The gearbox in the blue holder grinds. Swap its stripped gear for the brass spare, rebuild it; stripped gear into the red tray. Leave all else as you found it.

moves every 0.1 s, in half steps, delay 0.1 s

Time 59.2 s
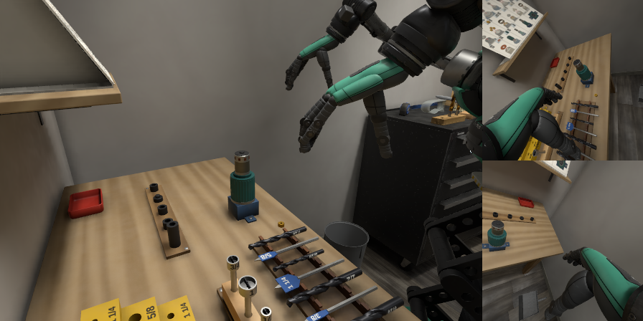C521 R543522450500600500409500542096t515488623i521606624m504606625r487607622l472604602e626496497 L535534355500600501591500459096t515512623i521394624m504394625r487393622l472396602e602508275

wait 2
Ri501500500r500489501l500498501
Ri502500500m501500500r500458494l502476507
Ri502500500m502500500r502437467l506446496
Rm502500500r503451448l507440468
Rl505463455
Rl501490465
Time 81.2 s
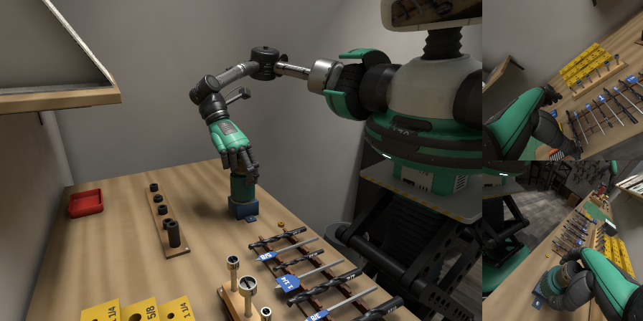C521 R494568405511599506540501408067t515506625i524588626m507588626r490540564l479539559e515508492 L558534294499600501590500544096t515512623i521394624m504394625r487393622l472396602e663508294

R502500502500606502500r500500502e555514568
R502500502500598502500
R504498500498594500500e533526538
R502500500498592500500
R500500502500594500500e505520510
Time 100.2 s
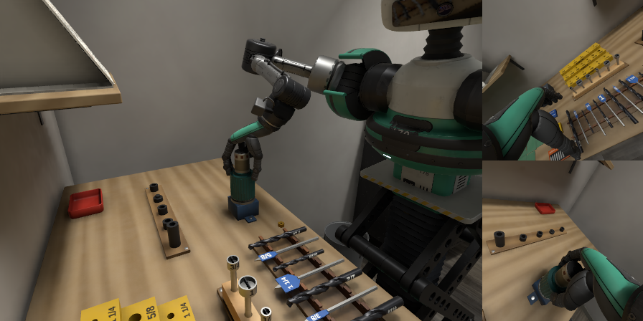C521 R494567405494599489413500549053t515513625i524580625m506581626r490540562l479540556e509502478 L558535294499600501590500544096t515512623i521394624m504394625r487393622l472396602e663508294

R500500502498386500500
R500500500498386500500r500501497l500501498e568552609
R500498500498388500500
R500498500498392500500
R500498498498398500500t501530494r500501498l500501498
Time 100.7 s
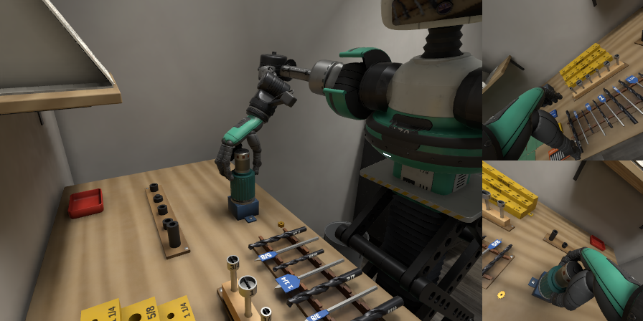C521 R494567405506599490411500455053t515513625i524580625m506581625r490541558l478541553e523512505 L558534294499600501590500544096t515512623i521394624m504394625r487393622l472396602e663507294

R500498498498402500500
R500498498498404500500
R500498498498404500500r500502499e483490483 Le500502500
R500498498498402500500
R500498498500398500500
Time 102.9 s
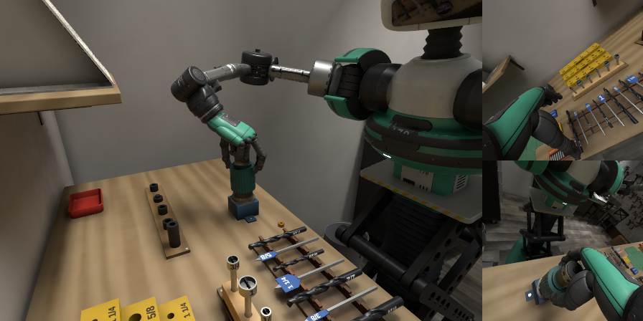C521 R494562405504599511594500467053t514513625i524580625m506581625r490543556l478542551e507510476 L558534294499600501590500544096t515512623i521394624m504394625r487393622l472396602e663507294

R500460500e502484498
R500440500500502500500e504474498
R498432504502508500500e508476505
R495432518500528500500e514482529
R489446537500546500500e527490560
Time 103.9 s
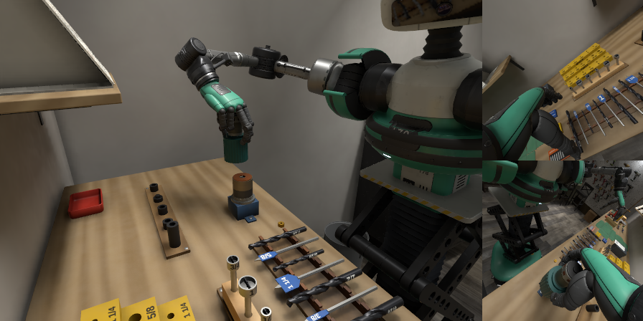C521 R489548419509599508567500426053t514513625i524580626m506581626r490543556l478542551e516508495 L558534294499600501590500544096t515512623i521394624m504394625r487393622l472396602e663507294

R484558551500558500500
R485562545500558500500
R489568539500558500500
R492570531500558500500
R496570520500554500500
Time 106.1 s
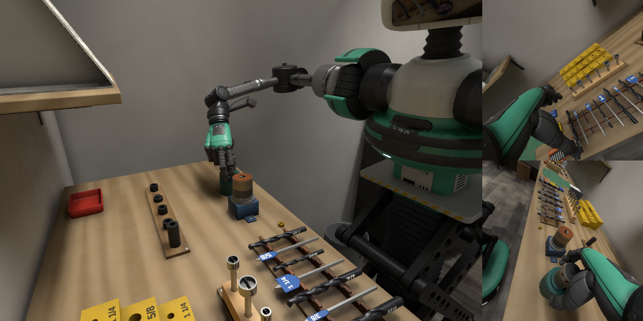C521 R485577434512599499495500400067t514505625i524587626m506588626r490542557l478541552e536522516 L558534294499600501590500544096t515512623i521394624m504394625r487393622l472396602e663507294

R500420500t501500500r500499506l501498505
R502420496t500501500i500499500m500497500r500499505l501499504
R510432473500500502500t500505500i500497500m500496500
R518450446500500506500
R528474420501502510500i500497500
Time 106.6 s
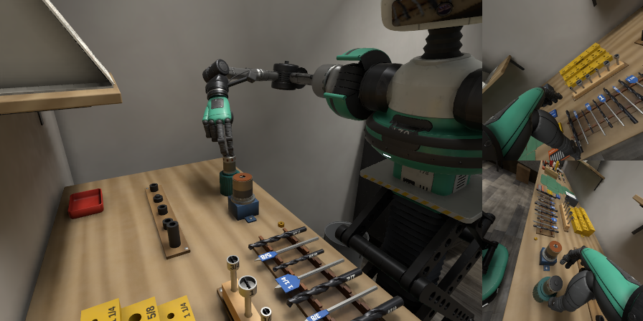C521 R485558432511599499495500400068t515505625i523589626m506587625r491540565l479539559e536520516 L558534294499600501590500544096t515512623i521394624m504394625r487393622l472396602e663507294

R531494405501502512500t500503500i500499500m500498500e466476473 Le498500500
R533514403501502510500t500512500i500495500m500493500r500500498l500500499e461474467
R529522412501500510500t500501500i500501500m501499500r500500501l500500501e463476467
R523530436499500508500t500497500i500500499m501502500l500500501e472486472
R513528463498500506500i500501500
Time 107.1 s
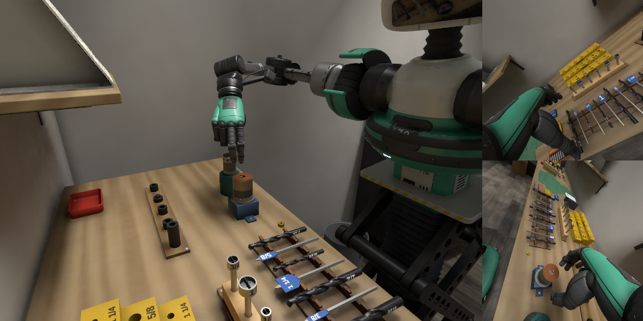C521 R492557410503600500494501400054t515514624i523584626m506582625r491540565l479539559e527515509 L558535294499600501590500544096t515512623i521394624m504394625r487393622l472396602e663507294

R505518484
R502508496
hold
hold
hold
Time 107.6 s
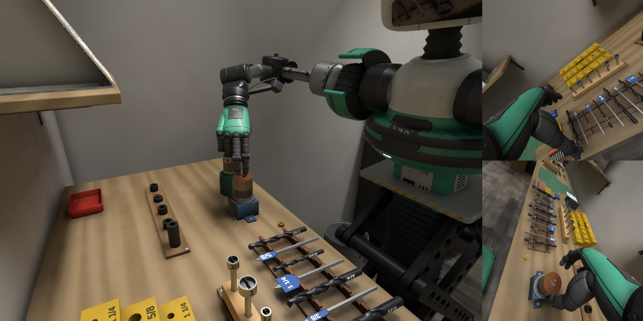C521 R494561405500600500494500400062t515509624i523585626m507585625r491540566l479539560e525514507 L558534294499600501590500544096t515512623i521394624m504394625r487393622l472396602e663507294

R500512500
R498524502
R496534502
R496536500
R498536500
R500532500
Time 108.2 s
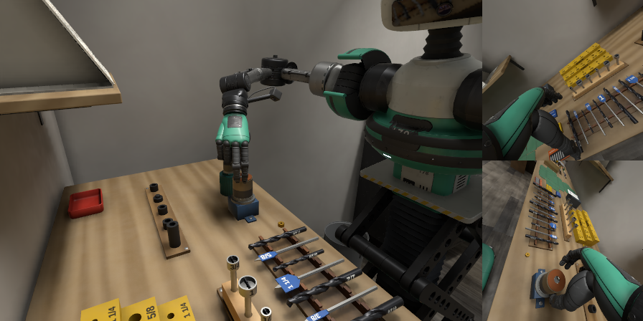C521 R493567405500600500494500400062t515509624i523585626m507585625r491540566l479539560e525515507 L558534294499600501590500544096t515512623i521394624m504394625r487393622l472396602e663507294

R502526500
R502518500
R500510500
hold
hold
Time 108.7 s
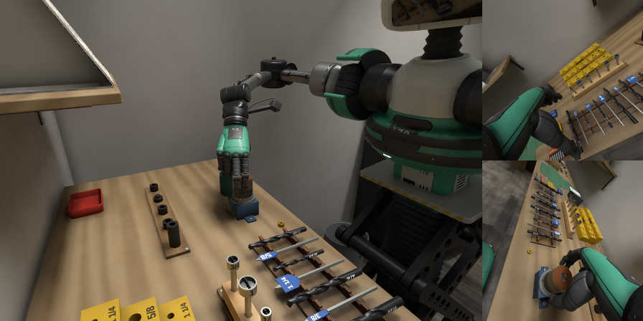C521 R493573405500600500494500400062t515509624i523585626m507585625r491540566l479539560e524517506 L558534294499600501590500544096t515512623i521394624m504394625r487393622l472396602e663507294

Rt500503500i500499500m500497500
Rt500509500i500493500m500492500
Rt500511500i500490500m500489500
Rt500504500i500490500m500495500
Rt500498500i500495500m500495500
Rt500505499i500497499m500497499r500500499l500500499
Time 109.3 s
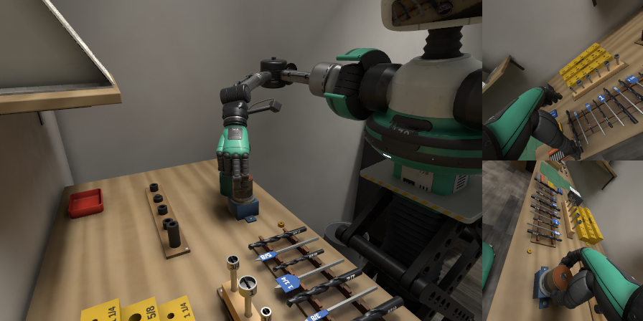C521 R493573405500600500494500400046t515516625i524577626m507577626r491540566l479539560e524517506 L558534294499600501590500544096t515512623i521394624m504394625r487393622l472396602e663507294

Rt502520496i499493498m499492497r500500497l500500497
Rt503532492i499488497m499488496l501500497
Rt503532492i499486497m499487496r500500497
Rt502531492i499484497m500485496r500500497l501501497
Ri498483497m500484496
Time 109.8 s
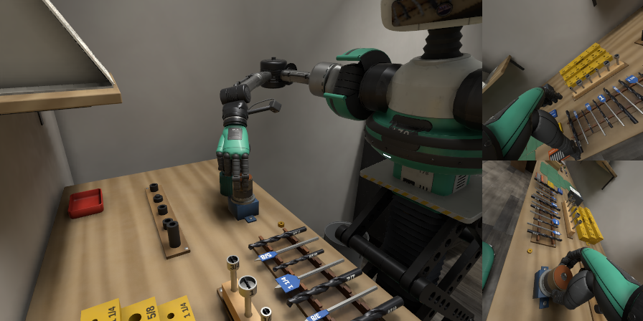C521 R493573405500600500494500400042t515518624i524576625m506575625r491540563l479539557e524517506 L558534294499600501590500544096t515512623i521394624m504394625r487393622l472396602e663507294

Ri498484497m500485496r499500497l500500498
Rt502528493i498486497m500486496r499500497l500500498
Rt502524494i499488498m500489497l500500498
R500492500t502519496i499490498m500491497r500501497l500501498
R500480500t501517497i499491499m500492498l500501498
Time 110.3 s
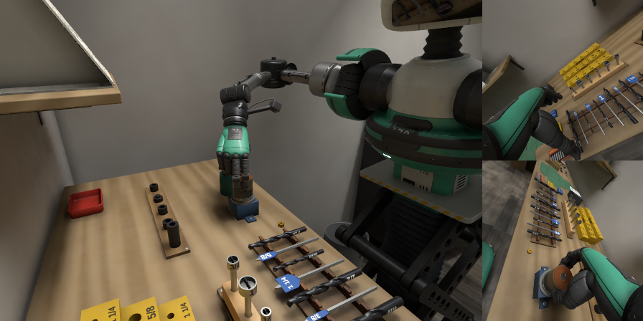C521 R493573405500600500494500400042t515518624i524576625m506575625r490540559l479540553e524517506 L558534294499600501590500544096t515512623i521394624m504394625r487393622l472396602e663507294

R500470500t501516497i499492499
R502466502r500501499l500501499
R500462500t501517497r500502499
R500458500t502520496i498490498m500491497
R500454500t502521495m500490497
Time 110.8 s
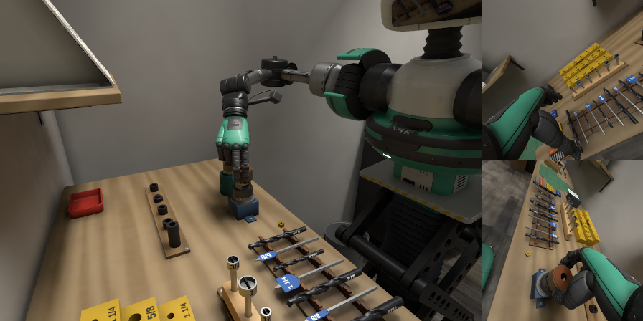C521 R493566405500600500494500400043t515517624i524576626m506575625r490542556l478542551e525516507 L558534294499600501590500544096t515512623i521394624m504394625r487393622l472396602e663507294

R500452500i498489498
R500462500t502523495m500489497
R500480500t502526494i499487498m500488497
hold
hold
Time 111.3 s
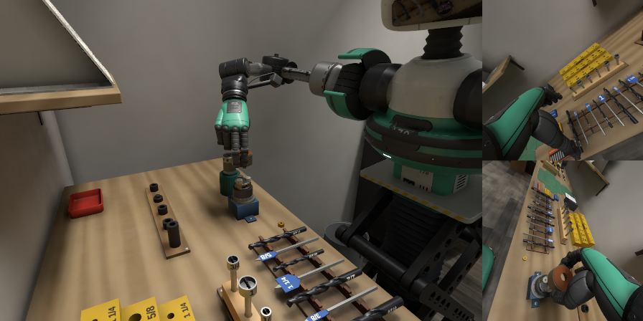C521 R493557405500600500494500400042t515518624i524576625m506575625r490543556l478542551e525514507 L558534294499600501590500544096t515512623i521394624m504394625r487393622l472396602e663507294

R484494501t502524494
R466494503e493490488
R440508507t502522495i498489498m500489497e487490485
R424530508t501521496m500490497
R422552508t501520496
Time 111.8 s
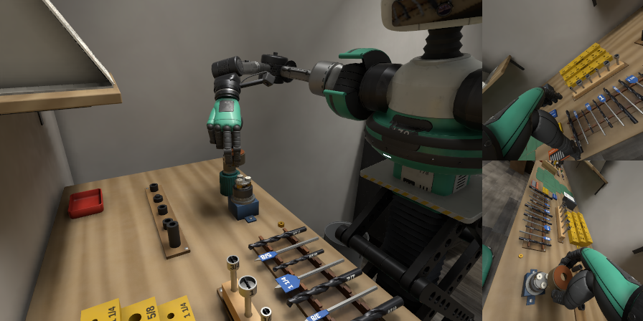C521 R487557406500600500494500400042t515518624i524576626m506575625r490543556l478542551e523513505 L558534294499600501590500544096t515512623i521394624m504394625r487393622l472396602e663507294

R430562507i499490498
R454566505t502519496m500491497
R476564504
R494560500500502502500
R498558500t501522495i498489498m500490497e496510496
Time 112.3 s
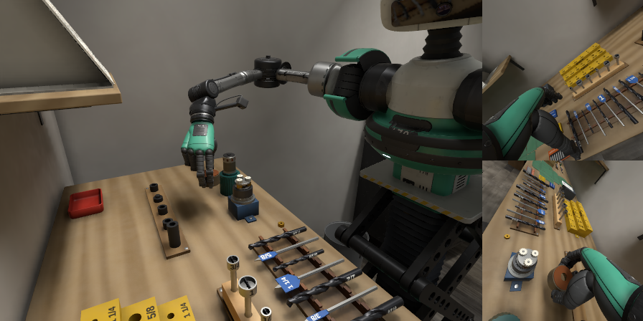C521 R472573408501600500494500400043t515518624i524576625m507575625r490543556l478542551e518516500 L558534294499600501590500544096t515512623i521394624m504394625r487393622l472396602e663507294

R502558500t501524495i498488498m500489497e493508492
R500556500m500488497e493510492
R502550500t502525494e496510494
R502542500
R502530500
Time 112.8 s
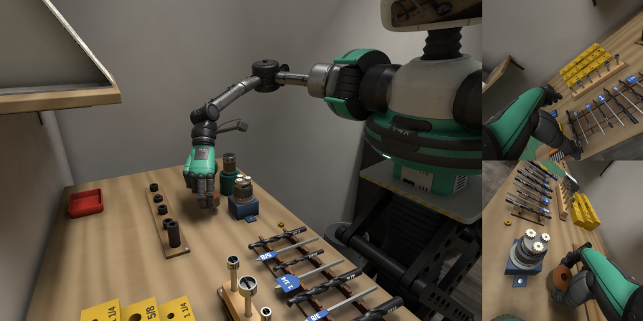C521 R472587408500600500493500400043t515518624i523576625m507575625r490543556l478542551e517518498 L558534294499600501590500544096t515512623i521394624m504394625r487393622l472396602e663507294

R500522500t502523495m500489497
hold
hold
R500504502t502522495i499489498
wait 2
R500504502500498500500t501511499i499495500m500495499
Rt499500500i499500500m500499500
